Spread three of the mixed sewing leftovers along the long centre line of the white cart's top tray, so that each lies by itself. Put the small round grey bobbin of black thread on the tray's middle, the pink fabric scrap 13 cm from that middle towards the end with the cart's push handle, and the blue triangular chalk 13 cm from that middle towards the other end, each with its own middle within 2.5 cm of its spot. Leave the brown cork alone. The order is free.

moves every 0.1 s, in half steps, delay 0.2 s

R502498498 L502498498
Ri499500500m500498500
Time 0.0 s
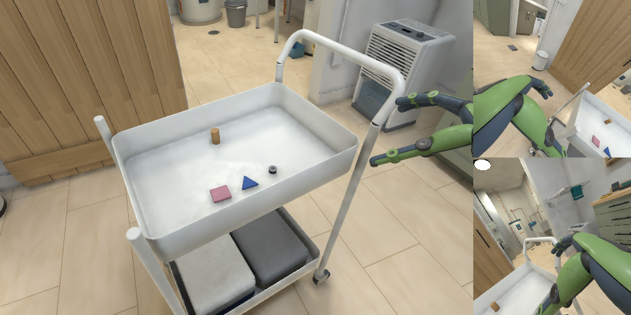C543 R565570341438550560558478578118t515472641i523610644m506610644e610462268 L447558272536561570593482467118t515527641i523390644m506390644e464451161

Ri497500500m499475497
Ri495500500m498441479
Ri493500500m500431451
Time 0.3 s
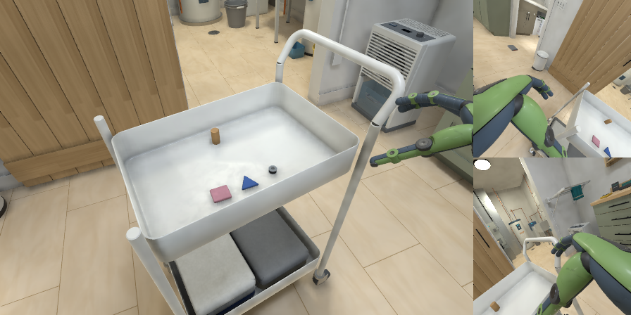C543 R566570341438550560558478579118t515472641i523610644m506609644e610462268 L447558272537561570593482467118t515527641i523390644m506390644e464451161

Rm502451448
Rm502480460
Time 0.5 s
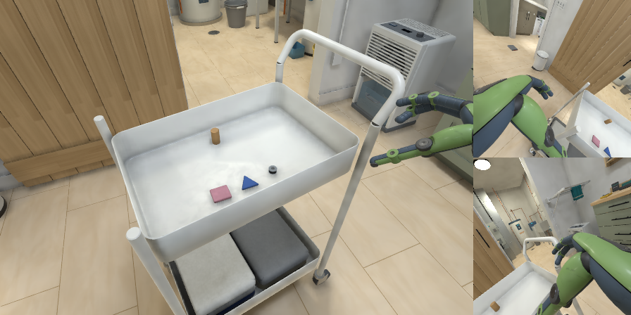C543 R566570341438550560558478579101t515472641i519610644m504567633e610462268 L447558272537561570593482467118t515527641i523390644m506390644e464451161

hold
Rm500499492
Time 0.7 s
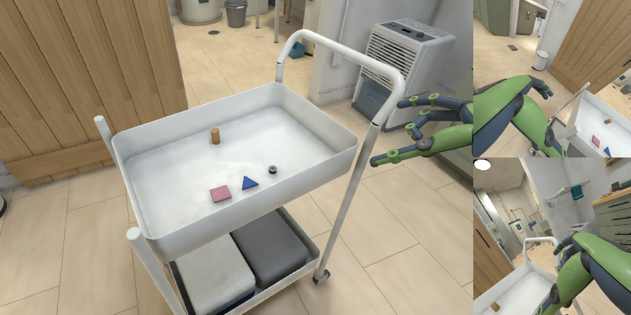C543 R566570341438550560558478579085t515472641i515610644m506536594e610462268 L447558272537561570593482467118t515527641i523390644m506390644e464451161

Rt500501500i500499500
R494492501t500506502i500494500
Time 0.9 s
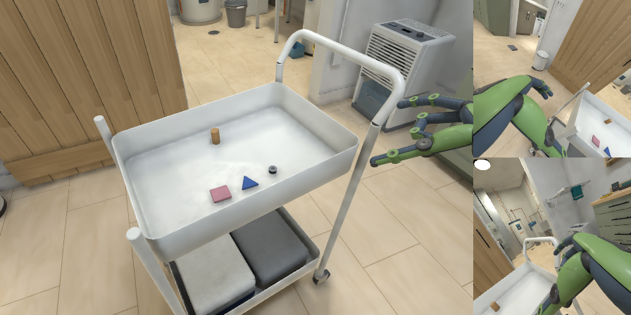C543 R566570341438550560558478579084t515472641i515610644m506534583e610462268 L447558272537561570593482467118t515527641i523390644m506390644e464451161

R484484501t500511502i500488500
R462468504t500511504i500488500
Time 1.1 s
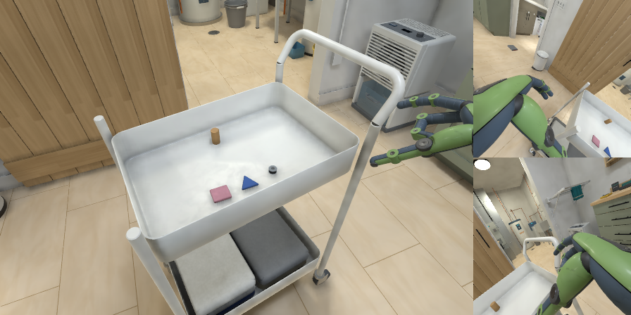C543 R566570341438550560558478579083t515473641i515610644m506534582e610462268 L447558272537561570593482467118t515527641i523390644m506390644e464451161

R438456506t500512501i500488500
R413450511500494498500t500510500i500488500
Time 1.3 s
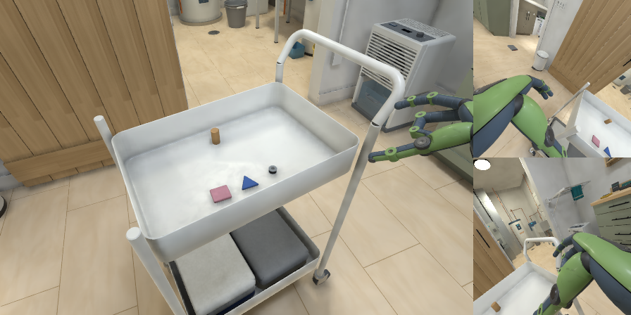C543 R564569341438550560558478578072t515480643i515602644m506534581e610462267 L447558272537561570593482467118t515527641i523390644m506390644e464451161

R393452516497486494500t500506498i500488500
R383466518494474491500t500505499i500488500
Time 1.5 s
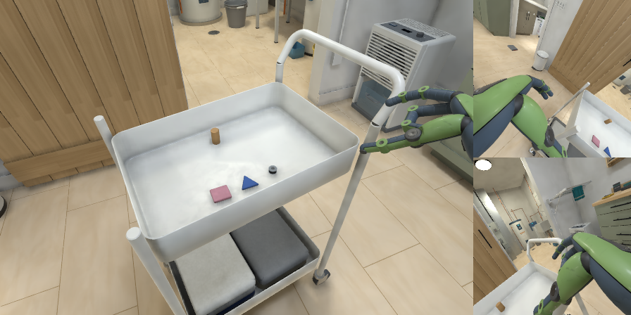C543 R559565342438550560558478579062t515487645i515595644m506534581e609460265 L447558272537561570593482467118t515527641i523390644m506390644e464451161

R382482520494468487500t500506501i500488500
R388502519493462485500i500495500
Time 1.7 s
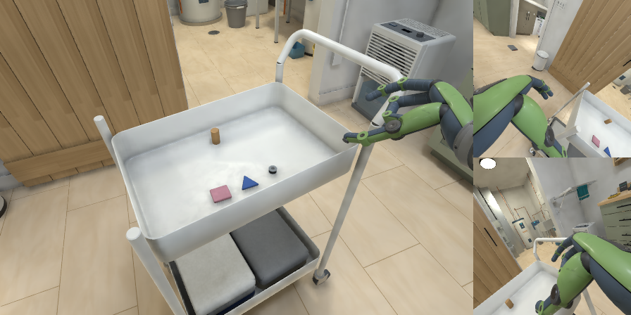C543 R550562343436552557554477581054t515491644i515587644m506534581e607459263 L447558272537561570593482467118t515527641i523390644m506390644e464451161

R392518520493460485500t500508499i500495500
R400532519491458483500t500506500
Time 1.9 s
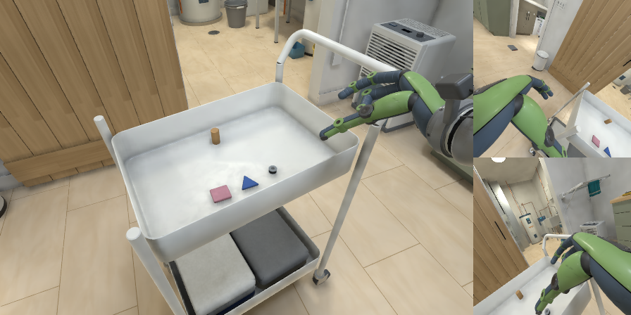C543 R540561344433555550545477586049t515493645i515579644m506534581e605458262 L447558272537561570593482467118t515527641i523390644m506390644e464451161

R410544519491458483500
R416552518491456483500t500507502i500492499m500500498
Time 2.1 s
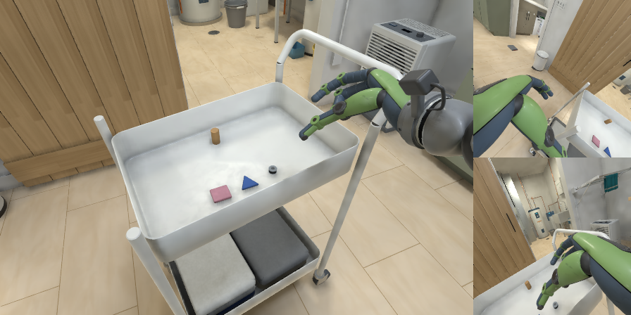C543 R530563345431559541534477591043t515497645i515578644m506534581e603460264 L447558272537561570593482467118t515527641i523390644m506390644e464451161

R424560517491456483500t500502500i499500500m500500499
R430566516491456483500t499503501i500498500
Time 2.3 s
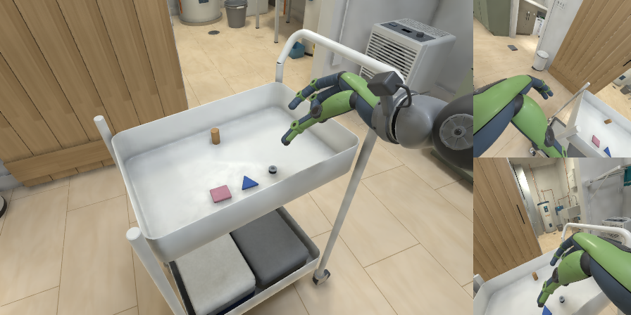C543 R523567346429564531522478595040t516500645i515576644m506534581e600462267 L447558272537561570593482467118t515527641i523390644m506390644e464451161

R434572515491456485500t499502500i500504501m500499501
R440580514491458485500i500502500
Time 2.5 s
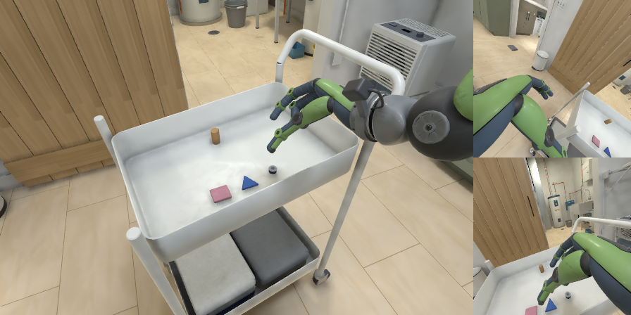C543 R516572347429568520509480598036t516502646i515574644m506534580e598466271 L447558272537561570593482467118t515527641i523390644m506390644e464451161

R443586514491458485500i500502500
R449594513491460485500
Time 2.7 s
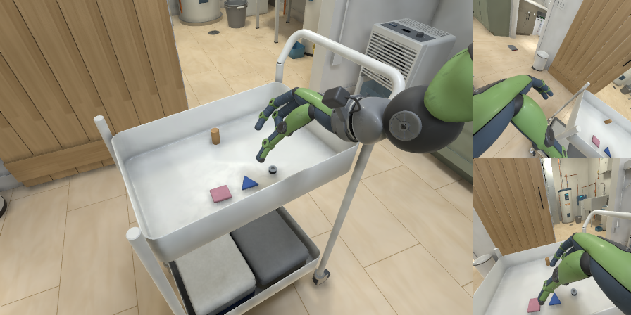C543 R510578348431572510495482598036t515503646i515575644m506534581e597470276 L447558272537561570593482467118t515527641i523390644m506390644e464451161

R453598512493460485500
R461596511494464487500
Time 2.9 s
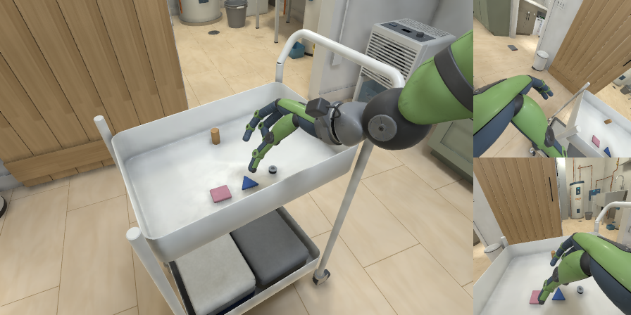C543 R506586348434575500483485597036t515504646i515576644m506534581e596477282 L447558272537561570593482467118t515527641i523390644m506390644e464451161

R471588509494470489500
R481570507497478492500
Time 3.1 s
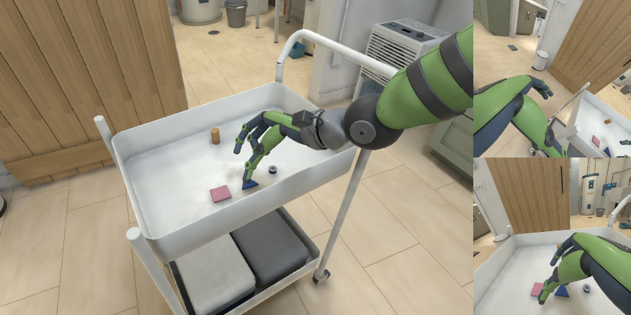C543 R502594349438578491471488595036t515504646i515576644m506534581e597484289 L447558272537561570593482467118t515527641i523390644m506390644e464451161

R488550504497486496500
R492528501
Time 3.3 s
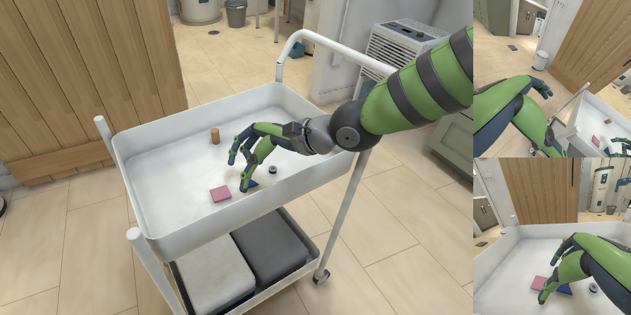C543 R500602349441580484463491592036t515504646i515576644m506534581e598493295 L447558272537561570593482467118t515527641i523390644m506390644e464451161

R496516499500496498500
hold
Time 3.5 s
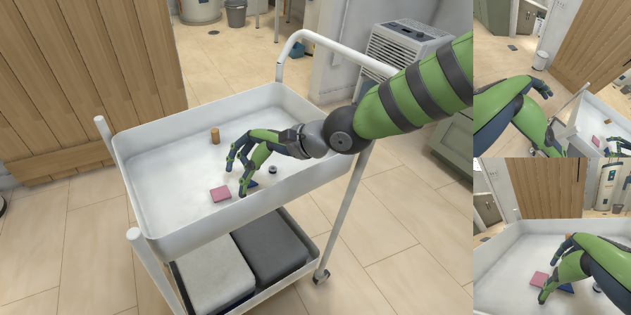C543 R499606349443580482459492591036t515504646i515576644m506534581e600499298 L447558272537561570593482467118t515527641i523390644m506390644e464451161

hold
R502500500
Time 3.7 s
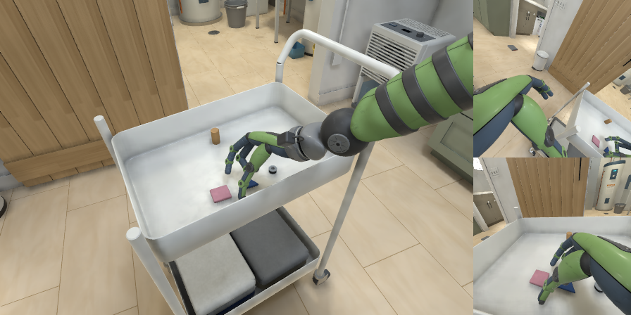C543 R498607349444580481458492591036t515504646i515576644m506534581e600501299 L447558272537561570593482467118t515527641i523390644m506390644e464451161

hold
hold
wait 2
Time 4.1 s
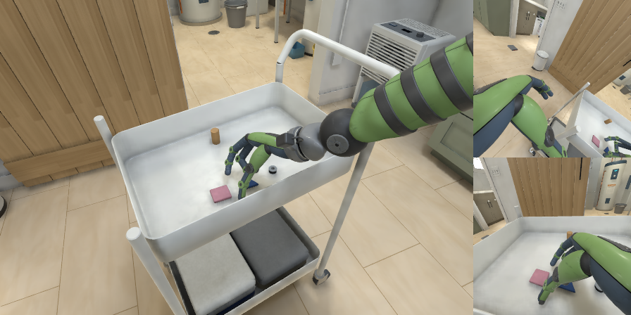C543 R498608349444581481458492590036t515504646i515576644m506534581e600502299 L447558272537561570593482467118t515527641i523390644m506390644e464451161

hold
R502496498
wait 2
R502496498
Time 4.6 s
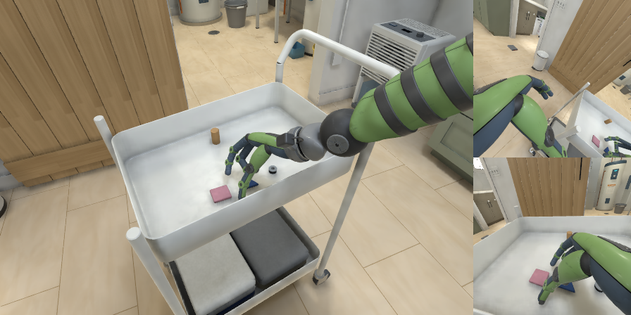C543 R498608349444581481458492590036t515504646i515576644m506534581e600502299 L447558272537561570593482467118t515527641i523390644m506390644e464451161

Re496498499
hold
hold
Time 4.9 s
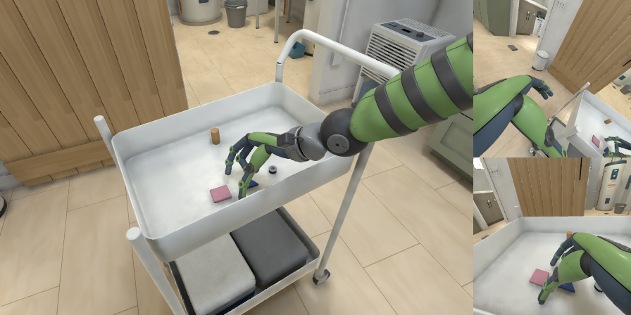C543 R498608349444581481458492590036t515504646i515576644m506534581e600502299 L447558272537561570593482467118t515527641i523390644m506390644e464451161

R500498498
R496500499
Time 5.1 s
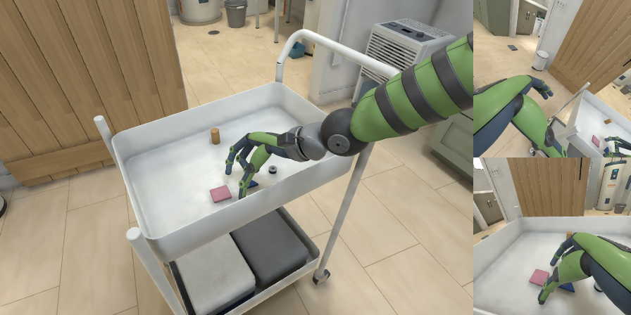C543 R499607349444581481458492590036t515504646i515576644m506534581e600501299 L447558272537561570593482467118t515527641i523390644m506390644e464451161

R491502497498502502500
R489502496
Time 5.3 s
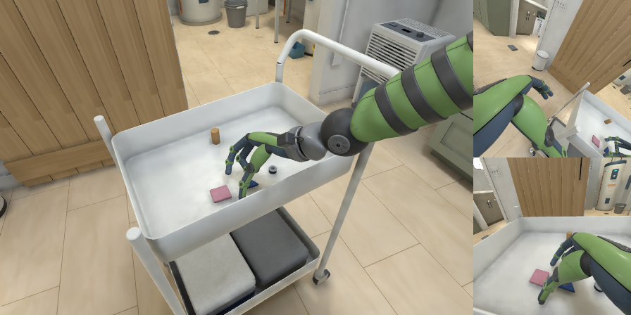C543 R498607349444581481458492590036t515504646i515576644m506534581e600501299 L447558272537561570593482467118t515527641i523390644m506390644e464451161

R489502496498504502500
R489502498
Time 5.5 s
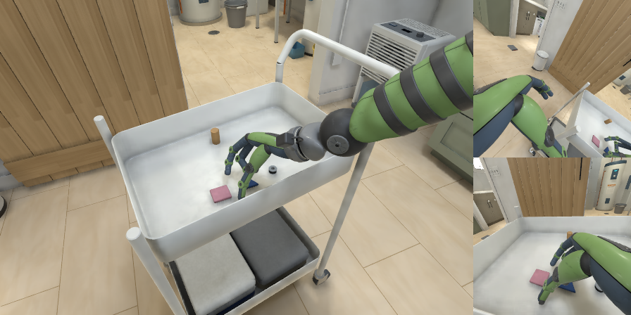C543 R498608349444581481458492591036t515504646i515576644m506534581e599501299 L447558272537561570593482467118t515527641i523390644m506390644e464451161

R489504498500504502500
R489504498
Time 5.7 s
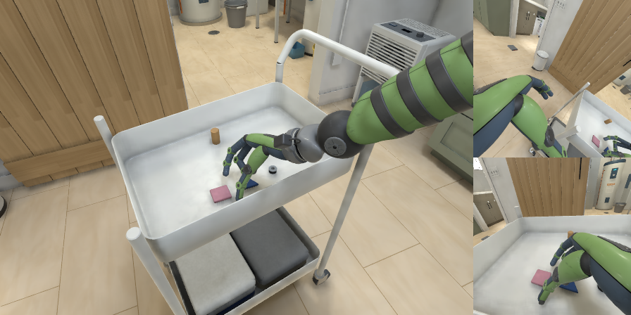C543 R497608349443580481459493591036t515504646i515576644m506534581e598502299 L447558272537561570593482467118t515527641i523390644m506390644e464451161

R487502496499504504500
R487502496
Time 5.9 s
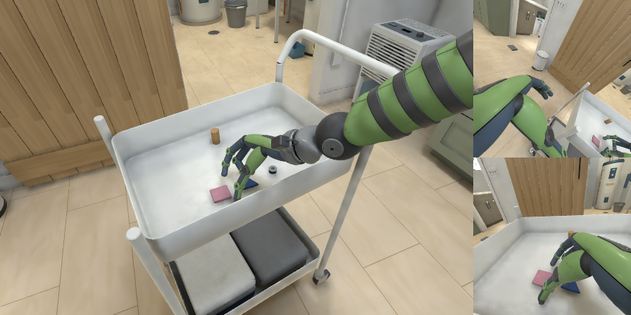C543 R496608349443580481460493591036t515504646i515576644m506534581e597501299 L447558272537561570593482467118t515527641i523390644m506390644e464451161

R489504496
R489504496
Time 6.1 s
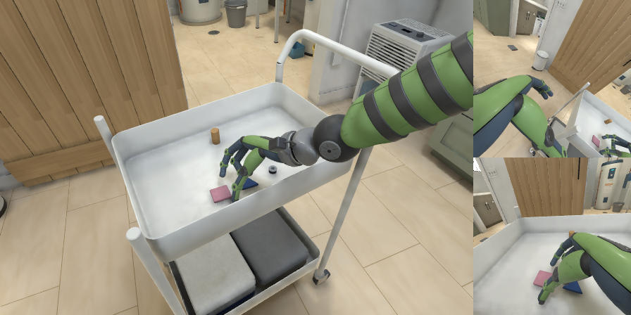C543 R495609349442579482461492592036t515504646i515576644m506534581e595502298 L447558272537561570593482467118t515527641i523390644m506390644e464451161

R489506496
R489506496
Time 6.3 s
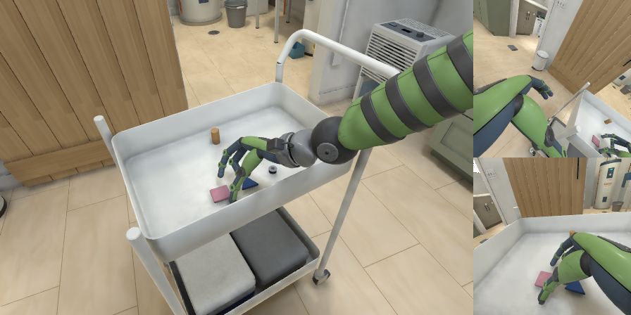C543 R494609348441579482462492592036t515504646i515576644m506534581e594502299 L447558272537561570593482467118t515527641i523390644m506390644e464451161

R491506497
R495508497
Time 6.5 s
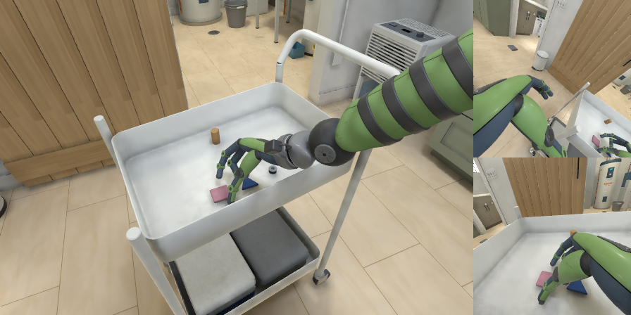C543 R493610348441579482462493592036t515504646i515576644m506534581e593502298 L447558272537561570593482467118t515527641i523390644m506390644e464451161

R498508498
R500510498
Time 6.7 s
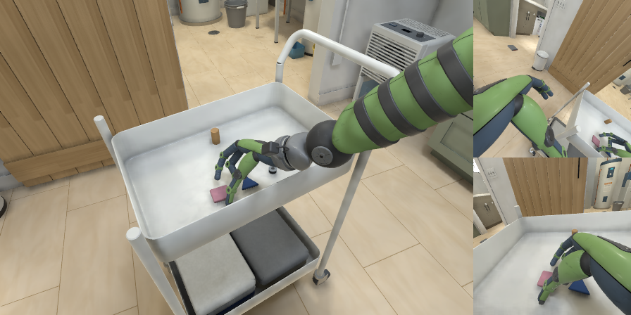C543 R492610348441579482462493592036t515504646i515576644m506534581e592503298 L447558272537561570593482467118t515527641i523390644m506390644e464451161

R500510500
R502510500
